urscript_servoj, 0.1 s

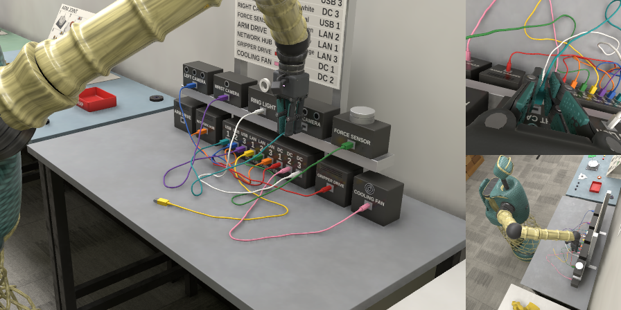R joints 134 36 27 95 -53 -58 35, 794 -332 192, 2 0 -100, 10 99 0, 15. Torso joints 642. Camera -379 -1265 751, 66 64 -39, 70 -71 1
servoj([2.3431, 0.6220, 0.4656, 1.6630, -0.9322, -1.0209, 0.6163])
rq_move(221)
set_torso([0.642])

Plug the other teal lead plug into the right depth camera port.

servoj([2.3235, 0.6161, 0.4793, 1.6313, -0.9316, -1.0286, 0.6064])
rq_move(255)
